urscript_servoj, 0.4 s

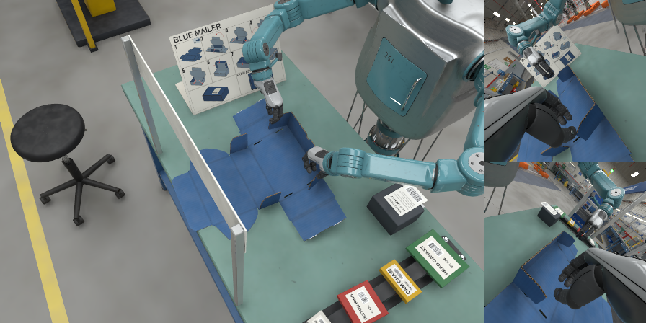R joints 65 35 -58 85 91 -73 -47, 506 -127 153, 0 1 -100, 7 100 1, 13, tips 16 34 123, 21 62 124, 4 63 125. L joints 84 40 -89 84 111 -57 -51, 507 133 152, 0 0 -100, -7 100 0, 13, tips 15 -34 123, 21 -62 125, 4 -63 125. Torso joints 351. Base. Camera 1007 574 1135, -27 -49 -83, -88 48 0
servoj([1.1357, 0.6126, -1.0169, 1.4809, 1.5884, -1.2794, -0.8230]) # right
rq_move(219) # right
set_thumb([0.016, 0.034, 0.123]) # right
set_index([0.021, 0.062, 0.124]) # right
set_middle([0.004, 0.063, 0.125]) # right
servoj([1.4746, 0.6992, -1.5551, 1.4732, 1.9331, -0.9933, -0.8967]) # left
rq_move(220) # left
set_thumb([0.015, -0.034, 0.123]) # left
set_index([0.021, -0.062, 0.125]) # left
set_middle([0.004, -0.063, 0.125]) # left
set_torso([0.351])
set_base([0.000, 0.000, 0.0000])

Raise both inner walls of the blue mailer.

servoj([1.0354, 0.8606, -0.9723, 1.7401, 1.4054, -1.1111, -0.3495]) # right
rq_move(202) # right
set_thumb([0.015, 0.029, 0.124]) # right
set_index([0.021, 0.064, 0.126]) # right
set_middle([0.004, 0.064, 0.126]) # right
servoj([1.5474, 0.9523, -1.6790, 1.7349, 1.6887, -0.7678, -0.3651]) # left
rq_move(201) # left
set_thumb([0.015, -0.029, 0.124]) # left
set_index([0.021, -0.064, 0.126]) # left
set_middle([0.004, -0.064, 0.125]) # left
